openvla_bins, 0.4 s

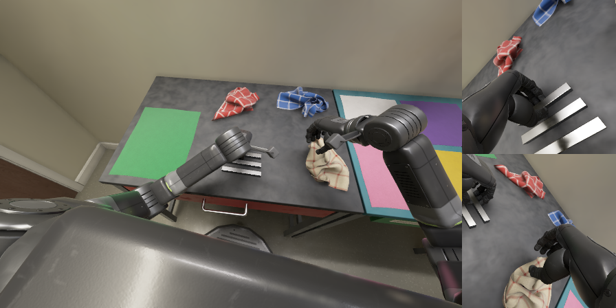R 266 -29 549, 1 52 85, -30 -81 50, 31, tips 15 24 124, 21 70 126, 4 70 126, -13 71 122, -28 72 109. L 46 -6 649, 0 52 85, -24 83 -50, 11, tips 15 -31 124, 21 -58 125, 4 -57 125, -12 -56 122, -27 -54 109. Base. Head 14 58. Camera 1409, 0 -52 -85

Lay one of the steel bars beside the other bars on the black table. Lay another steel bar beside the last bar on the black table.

128 128 128 128 128 128 83 128 128 128 128 128 128 128 128 128 128 128 128 128 128 128 128 128 128 128 128 128 50 128 136 129 128 121 129 128 122 129 128 122 128 128 123 128 128 128 128 128 128
